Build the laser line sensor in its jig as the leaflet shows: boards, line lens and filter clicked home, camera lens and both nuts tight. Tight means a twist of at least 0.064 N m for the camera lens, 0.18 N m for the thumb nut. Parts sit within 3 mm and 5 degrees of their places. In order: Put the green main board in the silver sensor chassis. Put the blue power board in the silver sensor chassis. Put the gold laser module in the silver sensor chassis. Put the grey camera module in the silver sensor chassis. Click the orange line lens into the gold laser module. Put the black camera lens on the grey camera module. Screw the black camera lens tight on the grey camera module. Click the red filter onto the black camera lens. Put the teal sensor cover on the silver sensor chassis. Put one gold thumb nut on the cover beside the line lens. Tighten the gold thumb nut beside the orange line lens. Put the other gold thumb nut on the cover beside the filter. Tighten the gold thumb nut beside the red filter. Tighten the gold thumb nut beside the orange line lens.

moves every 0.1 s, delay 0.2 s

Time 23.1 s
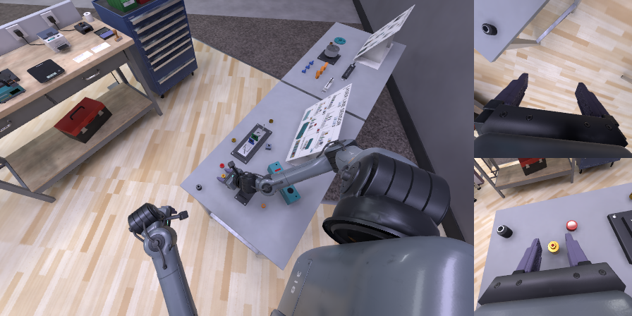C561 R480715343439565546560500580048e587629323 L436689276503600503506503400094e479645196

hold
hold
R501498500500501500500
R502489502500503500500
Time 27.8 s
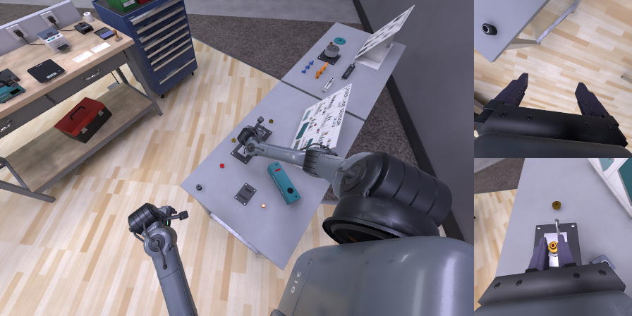C561 R531711410538565566587500450021e569636321 L436689276503600503506503400094e479645196

hold
hold
hold
R500498500
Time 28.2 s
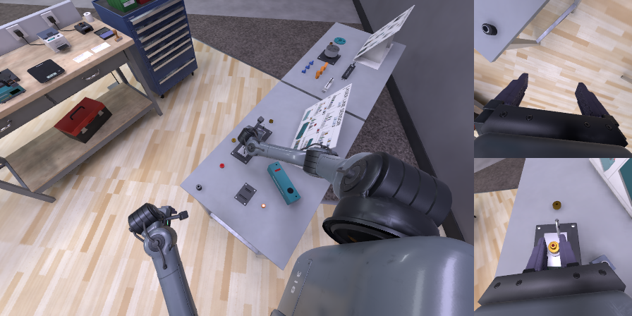C561 R531711410538565566587500451028e569636321 L436689276503600503506503400094e479645196

R500490500
R501480498500499500528
R506472493499495501500
R511470485498489501500
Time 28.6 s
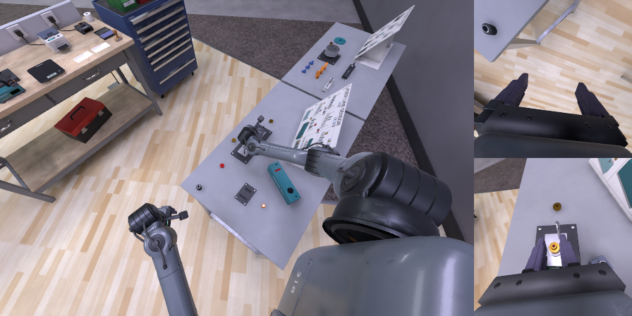C561 R531708410537565566587500451028e571635322 L436689276503600503506503400094e479645196

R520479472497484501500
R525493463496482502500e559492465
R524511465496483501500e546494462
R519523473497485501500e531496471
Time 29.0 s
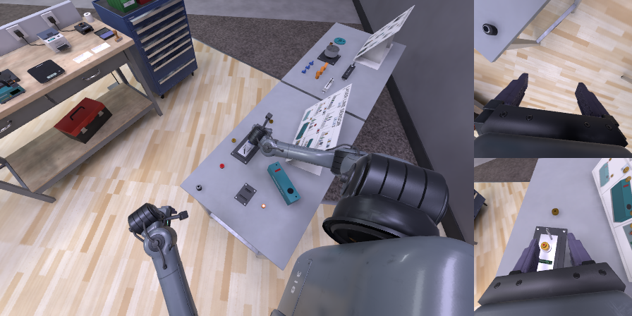C561 R537697401523568570595500468056e591631318 L436689276503600504506503400094e479645196

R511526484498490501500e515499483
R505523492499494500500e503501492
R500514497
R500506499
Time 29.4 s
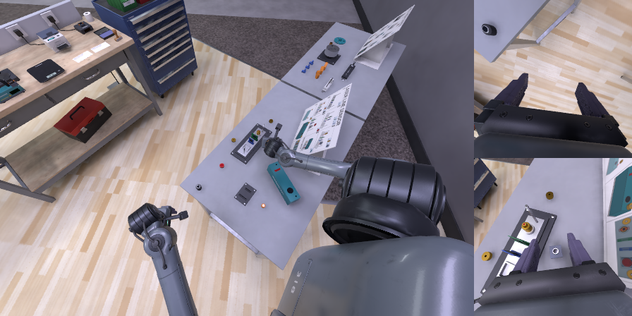C561 R544706391509571570599500487056e605629305 L436689276503600503506503400094e479645196

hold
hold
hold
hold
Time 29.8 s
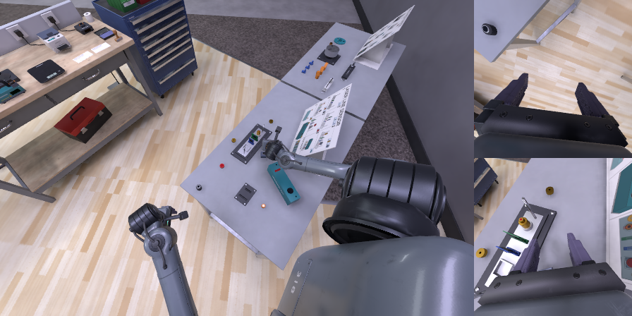C561 R545709390508571570599500488056e604630305 L436689276503600503506503400094e479645196

hold
R497493496497500501500
R493487491494500501500
R488489483489500502500
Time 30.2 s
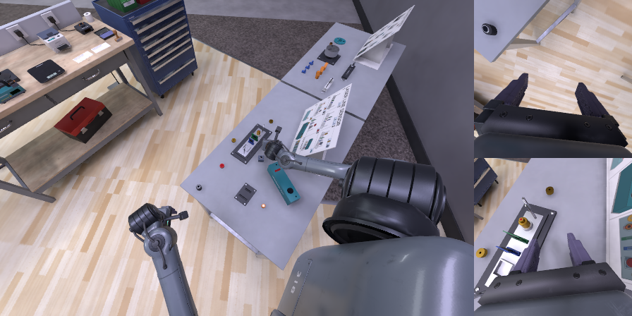C561 R544709390508572569599500488056e604630305 L436689276503600503506503400094e479645196

R482494475484499502500
R479499470481499502500
R480504471482499502500
R485511477486499502500e464525473
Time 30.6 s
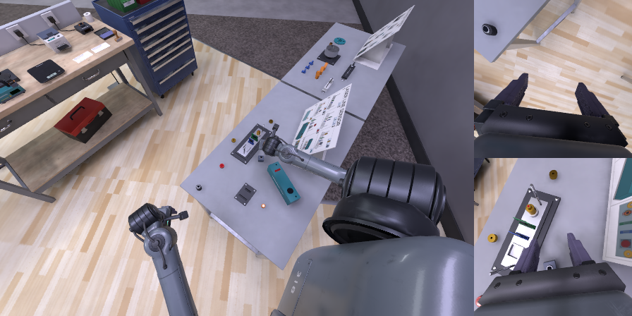C561 R538705381506584554599500489056e603634297 L436689276503600503506503400094e479645196

R490515485490500501500e473516484
R495512493
R499505499
hold
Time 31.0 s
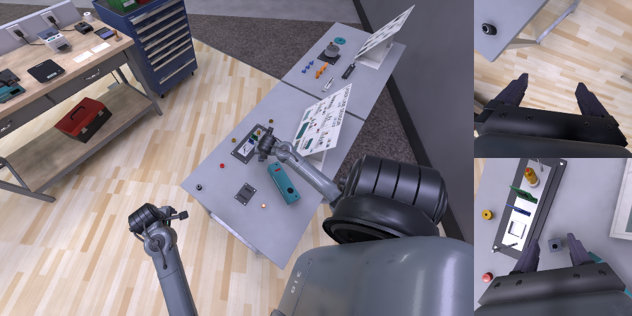C561 R532710372504593537599500489056e589645285 L436689276503600503506503400094e479645196

hold
R499500500
hold
R500501500500499500500
R500509500500497500500
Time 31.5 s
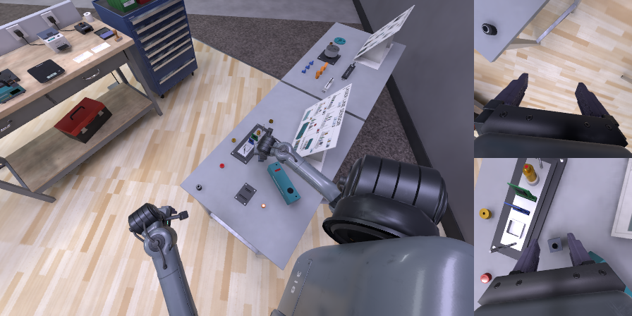C561 R532710372504593537599500489056e589645286 L436689276503600503506503400094e479645196

R500517500500495500500
R501519500500496500500
R501517500500498500460
R500510500500499500460
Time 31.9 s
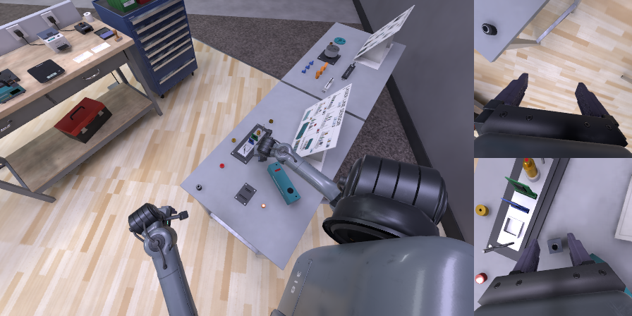C561 R532714372502593537600500494056e590644287 L436689276503600503506503400094e479645196

R499503501500500500460
hold
R500500499500500500460
hold
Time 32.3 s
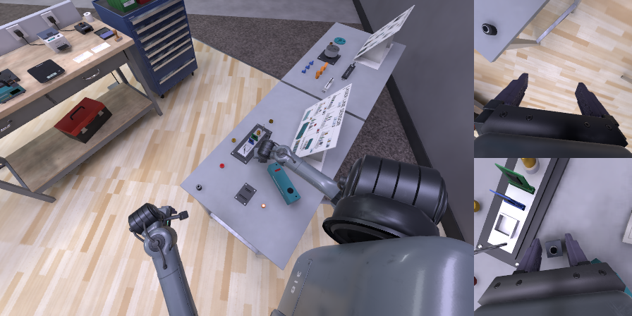C561 R532719373502593537600500495040e590644289 L436689276503600503506503400094e479645196

R500498500
R499490501
R498478502500501500500
R496465504500508501500e487507490
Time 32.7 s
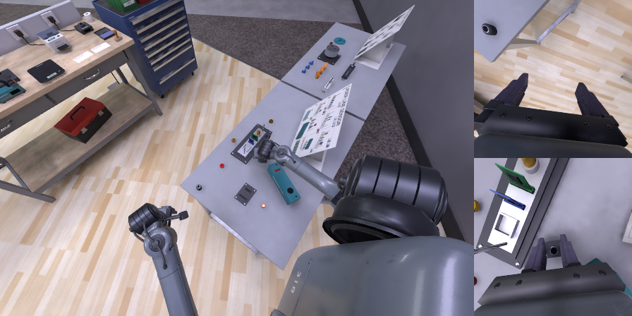C561 R532719372502593537600500495029e591644289 L436689276503600503506503400094e479645196

R492455507500516501500e477510493
R484452514500526501500
R476456522501532502500
R466473529501530502500
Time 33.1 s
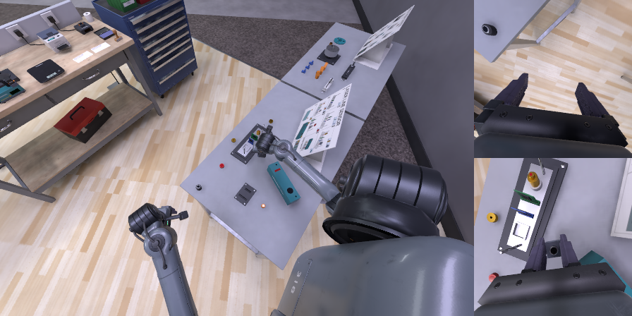C561 R530705374505593537599501483029e585646285 L436689276503600503506503400094e479645196

R463496531500525501500
R475522521500514500500
R490540508501504500500
R499541500
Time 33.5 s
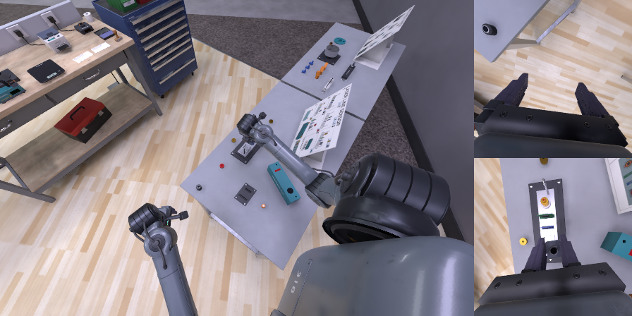C561 R517694385518593532582504443029e570646303 L436689276503600503506503400094e479645196

R500531499
R499517500500500501500
hold
R500501499
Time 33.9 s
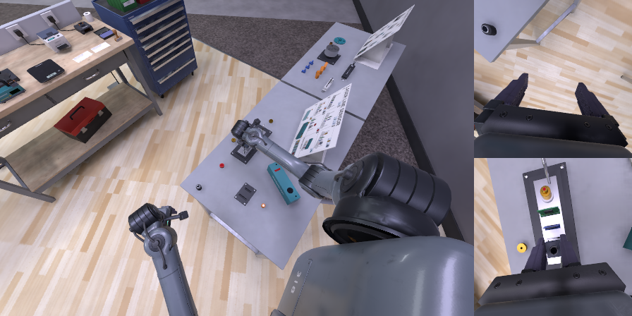C561 R514709388520592533580504440029e567644307 L436689276503600503506503400094e479645196

R500501500
hold
hold
hold
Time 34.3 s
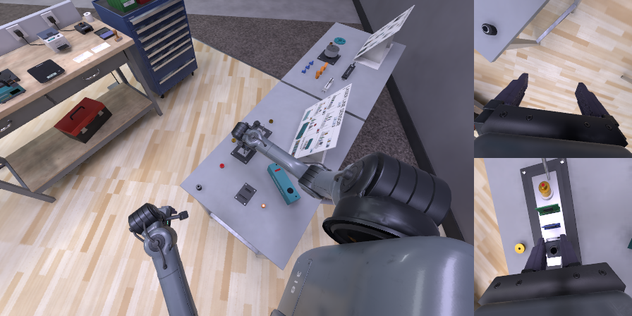C561 R514711387519593532580504440029e567644307 L436689276503600503506503400094e479645196

R501500499
R502502499
R501504499
R500505500
R500505500
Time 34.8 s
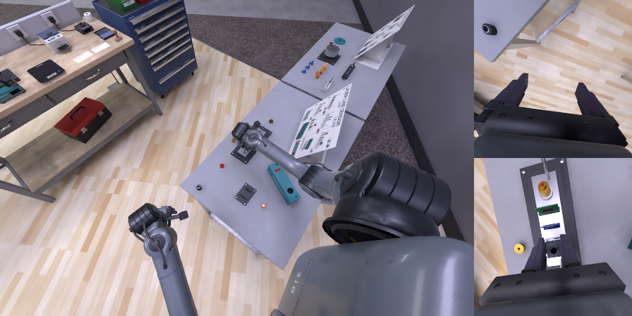C561 R515711387519593532580504440029e567644307 L436689276503600503506503400094e479645196

R500506500
R500506500
R500505499
R500505499
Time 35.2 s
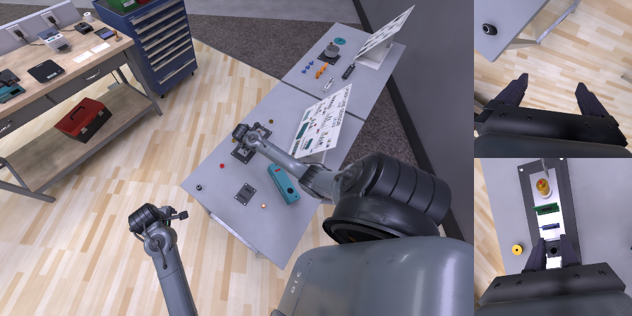C561 R515714387519593532580504440029e567644307 L436689276503600503506503400094e479645196

R500506499
hold
R500506499
hold
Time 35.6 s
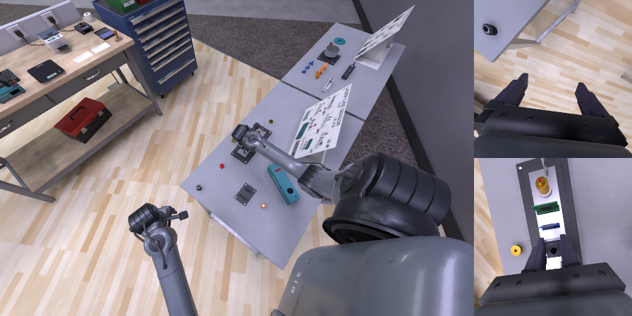C561 R515715387520593532580504440029e566644307 L436689276503600504506503400094e479645196

R500500499500500500500
hold
hold
hold
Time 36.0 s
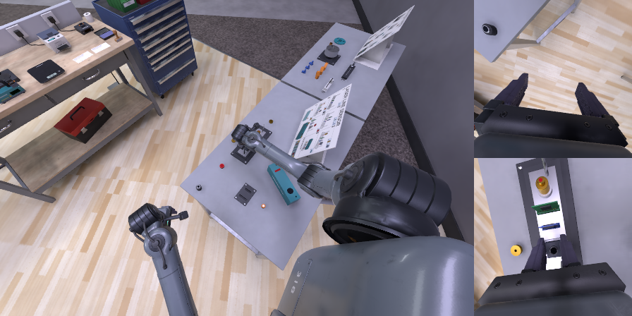C561 R515715387520593532580504439029e566644307 L436689276503600503506503400094e479645196

hold
hold
R500501499500500500510
R500501499500500501507
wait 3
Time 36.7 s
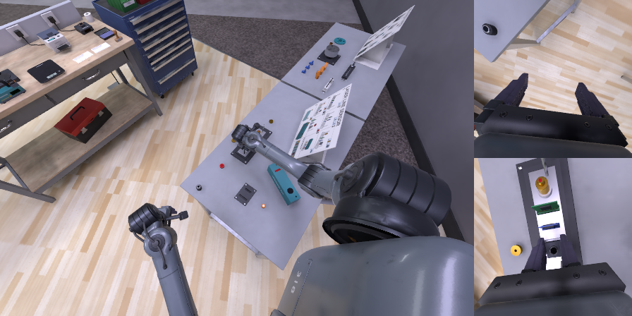C561 R515715387519593532579504439029e566644307 L436689276503600504506503400094e479645196

R500500500
R500498500
R500489500
R500478500500500500510
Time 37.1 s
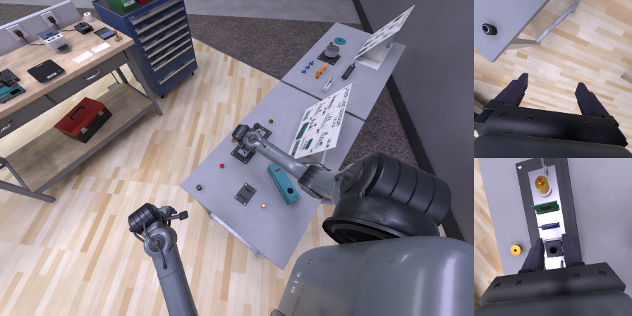C561 R515715387519593532580504440036e567644307 L436689276503600503506503400094e479645196

R500465501
R501456497500498499500
R505461481502490498500
R510472462504482497500
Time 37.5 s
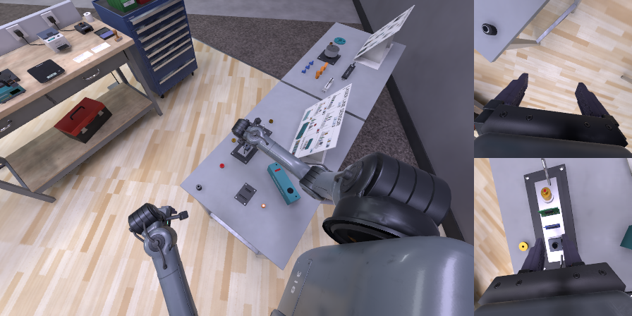C561 R515702387519593532580505440036e568645306 L436689276503600503506503400094e479645196

R513484449505476496500
R513491446507473496500
R511496450507472497500
R509500454506473498500
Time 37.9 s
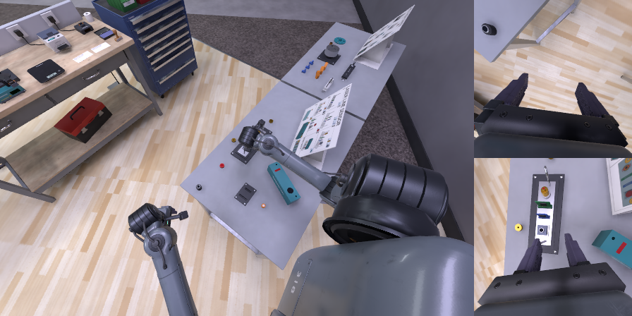C561 R519691370512589543594504466046e583644297 L436689276503600503506503400094e479645196

R507502461505477499500e549447536
R505503470504483500500e528453539
R503504476503487500500e512460541
R502504478502488500500e500461545
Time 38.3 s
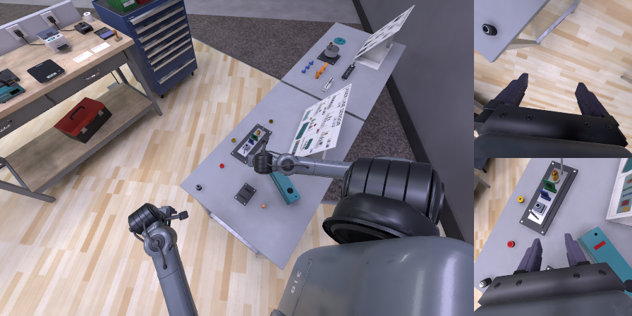C561 R523690351496584554600503503046e610625305 L436689276503600504506503400094e479645196

R502503479502488500500e489464546
R503503479503488500500e481474540
R505504479503488500500e481488526
R506505479503488501500e490502507
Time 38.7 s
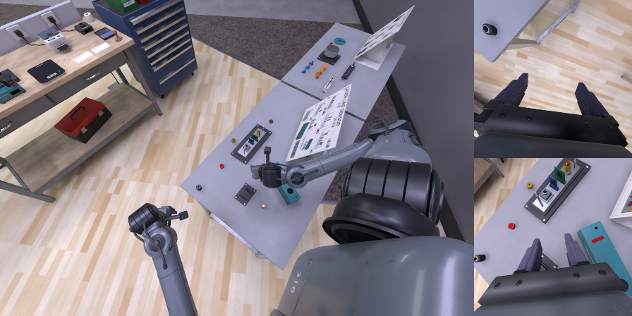C561 R524692342486582555598502521046e610608325 L436689276503600503506503400094e479645196

R506505478503488501500e499511493
R505505477504487501500e504513487
R505508472505484501500
R506515460506478502500
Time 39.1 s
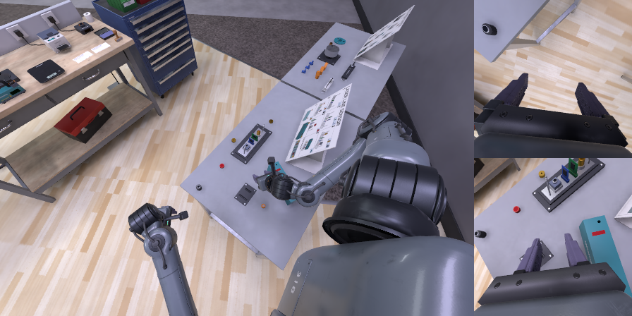C561 R526694332474579555592502540046e606607330 L436689276503600503506503400094e479645196

R507522452506474503500
R507528453505475504500
R506530464504480504500
R503527478503487503500
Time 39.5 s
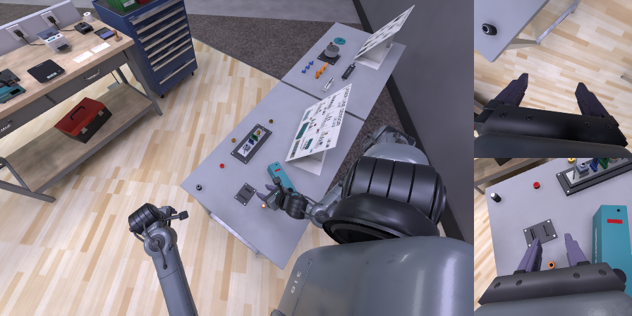C561 R529701314453573549573500568046e609612323 L436690276503600503506503400094e479645196

R501521489501493502500
R500511496
R500504500
hold
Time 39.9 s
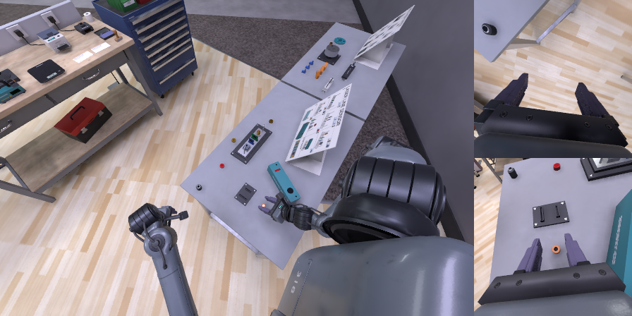C561 R530712306442569543560500580046e610617317 L436689276503600503506503400094e479645196

hold
hold
R500508502
R500516503
R499517501
